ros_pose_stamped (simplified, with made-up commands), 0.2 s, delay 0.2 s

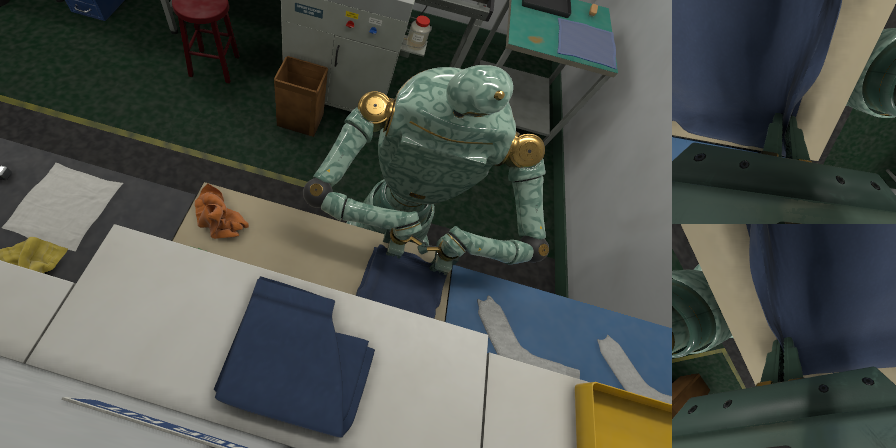R 397 -54 20, 1 0 -100, 100 -2 1, 3. L 409 103 20, 1 0 -100, -100 2 -1, 7. Base. Camera 968 -235 1198, -46 -2 -89, -24 96 10
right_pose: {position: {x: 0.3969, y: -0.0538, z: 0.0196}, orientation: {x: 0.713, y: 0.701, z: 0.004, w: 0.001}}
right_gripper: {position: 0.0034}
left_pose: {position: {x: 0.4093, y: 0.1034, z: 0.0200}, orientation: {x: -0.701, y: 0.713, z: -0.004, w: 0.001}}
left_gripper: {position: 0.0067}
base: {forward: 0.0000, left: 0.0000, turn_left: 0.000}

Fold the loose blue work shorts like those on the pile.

right_pose: {position: {x: 0.3562, y: -0.0535, z: 0.0175}, orientation: {x: 0.713, y: 0.701, z: -0.001, w: -0.001}}
right_gripper: {position: 0.0000}
left_pose: {position: {x: 0.3675, y: 0.1047, z: 0.0180}, orientation: {x: -0.701, y: 0.714, z: 0.001, w: -0.003}}
left_gripper: {position: 0.0053}
base: {forward: 0.0000, left: 0.0001, turn_left: 0.000}
